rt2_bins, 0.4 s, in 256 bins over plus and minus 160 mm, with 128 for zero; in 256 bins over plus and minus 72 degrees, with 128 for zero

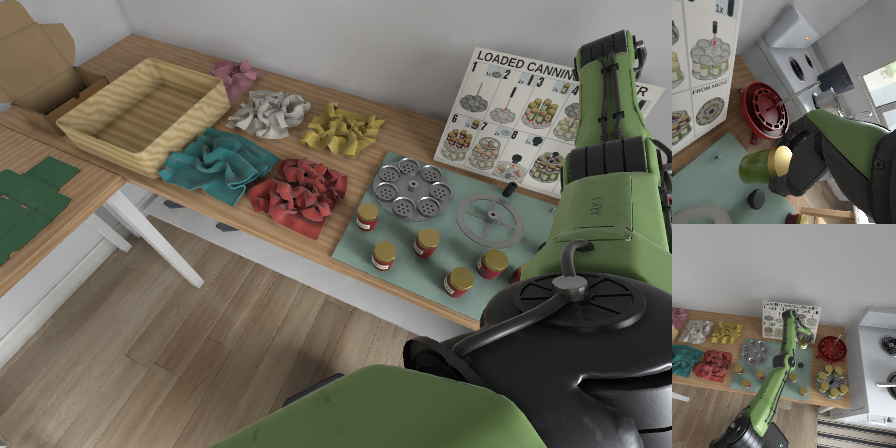R 286 -712 199, -25 25 -93, -69 -72 0, 43, tips 15 18 125, 24 76 125, 6 75 125, -10 43 56. Base. Head -25 57. Camera 114 -30 678, 49 -23 -84, -42 -91 0

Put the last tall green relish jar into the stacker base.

0 127 127 128 128 128 128 180 128 128 128 128 128 128 128 128 128 128 128 128 128 128 116 128 128
